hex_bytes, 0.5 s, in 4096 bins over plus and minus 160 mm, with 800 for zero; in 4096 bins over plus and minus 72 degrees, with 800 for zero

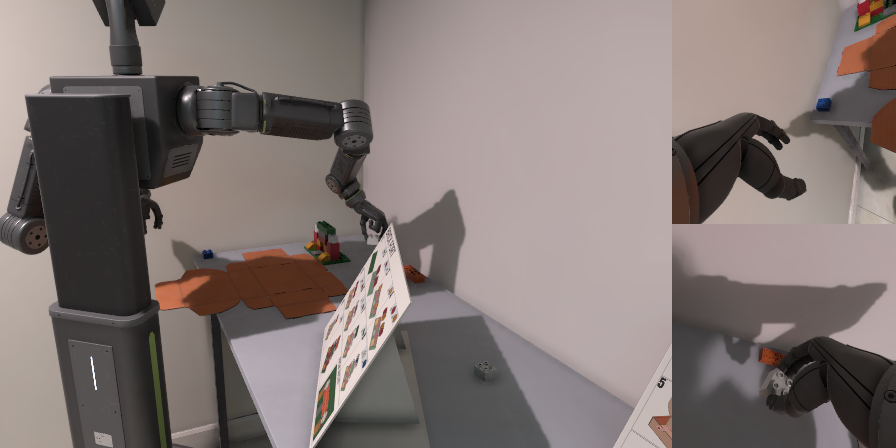R 111 454 1467, 0 100 0, 98 0 -17, 27, tips 13 19 104, 20 58 105, 5 58 105, -8 35 48, -18 34 44. L -569 436 1513, 0 100 0, -28 0 -96, 49, tips 13 -8 104, 20 -70 106, 5 -70 105, -8 -34 55, -18 -33 50. Base. Camera 570, 0 27 96, 100 0 0

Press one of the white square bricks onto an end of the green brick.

BD73AD6C38037FA5EDD928008008008008008008008008007FA80C7F17FD80C7F380080080080080080063F800800800800800800800800800800800800800800800800800800
